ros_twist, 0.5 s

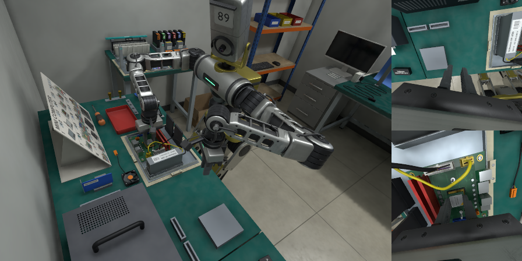R 386 -31 50, 0 0 -100, 100 1 0, 28. L 340 330 219, 0 0 -100, -34 -94 0, 21. Base. Camera 677 675 777, -47 -60 -64, -84 52 13

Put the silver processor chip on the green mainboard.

right_twist: {linear: {x: 0.003, y: 0.000, z: -0.010}, angular: {x: -0.19, y: -0.17, z: -0.01}}
right_gripper: {position: 0.023}
left_twist: {linear: {x: 0.000, y: 0.000, z: 0.000}, angular: {x: 0.00, y: 0.00, z: 0.00}}
left_gripper: {position: 0.021}
cmd_vel: {linear: {x: 0.000, y: 0.000}, angular: {z: 0.000}}
